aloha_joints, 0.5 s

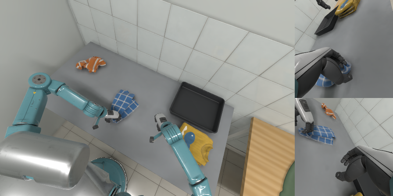R joints 115 68 -89 122 85 -61 22, 513 -228 932, 1 0 -100, 82 57 0, 34, tips 15 22 124, 21 71 125, 4 72 125. L joints 110 35 -105 127 61 -60 56, 438 51 815, -10 10 -99, -70 70 14, 34, tips 16 -21 124, 21 -71 125, 4 -70 125. Torso joints 171. Base. Camera 250 -228 1692, 45 16 -88, 45 -89 7
[1.915, 0.604, -1.826, 2.217, 1.071, -1.046, 0.983, 0.36, 0.016, -0.021, 0.124, 0.021, -0.071, 0.125, 0.004, -0.070, 0.125, 2.006, 1.180, -1.559, 2.123, 1.482, -1.073, 0.388, 0.36, 0.015, 0.022, 0.124, 0.021, 0.071, 0.125, 0.004, 0.072, 0.125, 0.171, 0.000, 0.000, 0.000]

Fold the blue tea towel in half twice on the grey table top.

[1.929, 0.606, -1.815, 2.220, 1.095, -1.053, 0.977, 0.35, 0.015, -0.022, 0.124, 0.021, -0.071, 0.125, 0.004, -0.070, 0.126, 2.006, 1.180, -1.559, 2.123, 1.482, -1.073, 0.388, 0.36, 0.015, 0.021, 0.124, 0.021, 0.071, 0.125, 0.004, 0.072, 0.125, 0.171, 0.000, 0.000, 0.000]
